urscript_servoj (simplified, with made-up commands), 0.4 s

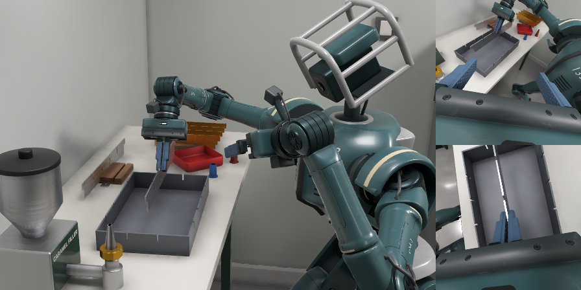R joints 88 72 -64 116 -72 80 -13, 426 -234 127, 26 47 -84, 87 -49 0, 2. L joints 70 48 -16 112 -54 89 -17, 350 146 294, 1 -90 -45, -100 1 -5, 110. Torso joints 267. Base. Camera 865 1154 713, -37 -86 -34, -92 39 1
right: servoj([1.5313, 1.2481, -1.1088, 2.0213, -1.2510, 1.4026, -0.2353])
right: rq_move(250)
left: servoj([1.2221, 0.8311, -0.2819, 1.9500, -0.9440, 1.5500, -0.2985])
left: rq_move(0)
set_torso([0.267])
set_base([0.000, 0.000, 0.0000])

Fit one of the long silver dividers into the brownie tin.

right: servoj([1.5637, 1.1738, -1.1694, 2.0994, -1.3071, 1.3406, -0.0987])
right: rq_move(255)
left: servoj([1.2284, 0.8296, -0.2832, 1.9471, -0.9437, 1.5513, -0.2961])
set_torso([0.265])
set_base([0.000, 0.000, -0.0002])
